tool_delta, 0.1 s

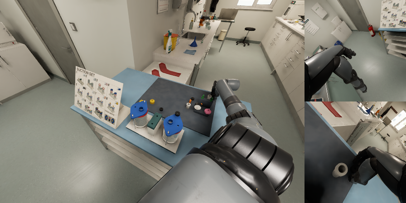R 503 602 663, 0 100 0, 24 0 97, 42, tips 16 18 124, 26 77 125, 6 76 125, -13 40 67. L -576 225 -125, 0 100 0, 62 0 -79, 96, tips 17 13 122, 29 -106 123, 6 -107 125, -18 -107 121. Base. Head -38 45. Camera 626, 0 71 71, 100 0 0

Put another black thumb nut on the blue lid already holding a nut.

R500500502500500500491t500505500i499494500m500495500r500500499 L500499500500500500500 B500500500 E500500
